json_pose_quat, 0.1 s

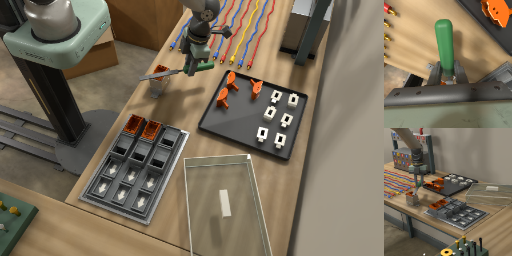R 521 9 85, -16 -9 -98, 63 -78 -3, 25. Base. Camera 774 -690 814, -19 54 -82, 94 35 2
{"arm": {"position": [0.521, 0.009, 0.085], "rotation": [0.015, 0.938, 0.333, -0.091], "gripper": 0.025}, "base": [0.000, 0.000, 0.000]}

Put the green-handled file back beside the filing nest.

{"arm": {"position": [0.517, 0.026, 0.072], "rotation": [0.028, 0.859, 0.506, -0.073], "gripper": 0.020}}
